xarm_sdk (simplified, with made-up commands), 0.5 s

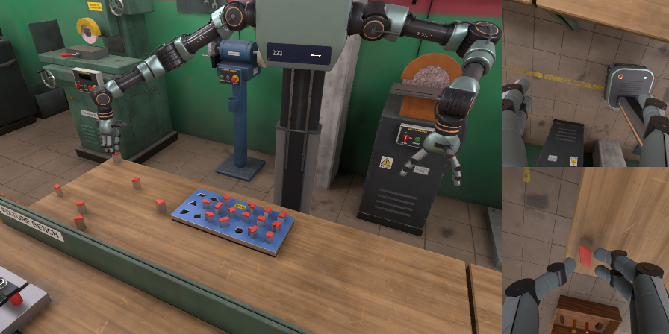R 307 -730 63, 0 0 -100, 99 14 0, 22, tips 0 -20 145, 12 19 146, -12 19 146. L 368 465 191, 0 0 -100, 0 -100 0, 126, tips 0 75 145, 12 -74 147, -12 -74 147. Base. Camera 1303 161 730, -82 -23 -53, -28 96 0
right.set_servo_cartesian([307.3, -730.0, 63.4, 179.8, 0.2, 98.1])
right.set_gripper_position(147)
right.move_thumb(0.0, -20.0, 145.1)
right.move_index(11.5, 18.7, 146.2)
right.move_middle(-11.5, 19.0, 146.3)
left.set_servo_cartesian([368.4, 464.9, 190.8, 180.0, 0.1, 0.0])
left.set_gripper_position(850)
left.move_thumb(0.0, 75.1, 145.4)
left.move_index(11.5, -74.1, 146.5)
left.move_middle(-11.5, -74.1, 146.5)
base.move(0.0, 0.0, 0.0)

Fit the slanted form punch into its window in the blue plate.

right.set_servo_cartesian([307.8, -730.7, 39.9, 180.4, 0.4, 98.3])
right.set_gripper_position(78)
right.move_thumb(0.0, -14.1, 145.1)
right.move_index(11.5, 13.0, 146.2)
right.move_middle(-11.5, 12.8, 146.4)
left.set_servo_cartesian([368.7, 464.9, 190.6, 179.9, 0.1, 0.0])
base.move(0.0, -0.1, 0.0)
